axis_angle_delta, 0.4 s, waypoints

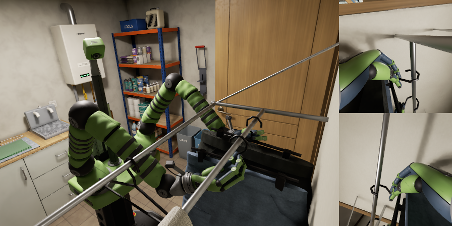R 777 -93 1361, 46 78 43, 86 -51 0, 4, tips 15 29 147, 22 49 143, 6 47 143. L 774 67 1362, 31 -85 44, -94 -34 1, 4, tips 14 -29 146, 23 -49 143, 6 -46 142. Camera 941 -600 1723, -58 72 -37, 80 60 -8

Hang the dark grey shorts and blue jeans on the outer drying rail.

right position: -0.1 0.0 1.2; rotation: 0.43 -0.90 0.03 0.4; gripper: 0.0; thumb: 0.1 2.2 -0.2; index: -0.2 -1.3 -0.6; middle: 0.0 -0.6 -0.3
left position: 0.0 0.0 1.1; rotation: -0.60 -0.75 0.30 0.3; gripper: 0.0; thumb: 0.2 -2.1 -0.2; index: -0.4 1.5 -0.6; middle: -0.1 0.4 0.0
